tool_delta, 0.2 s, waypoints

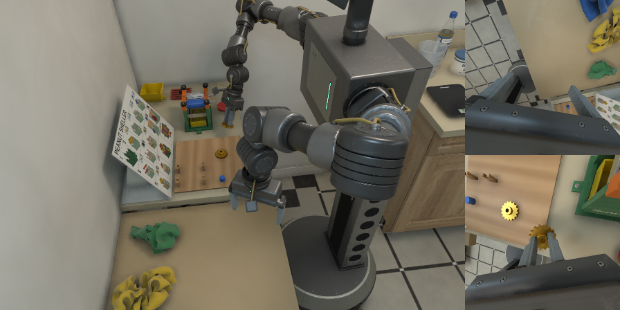R -73 984 1210, -25 92 -30, -50 14 85, 22. L 22 745 546, 0 100 0, -92 0 40, 110. Base. Camera 1059, -4 70 71, 100 6 0

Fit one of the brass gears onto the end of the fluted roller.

R482520476503533499479 L501500500 B500500500
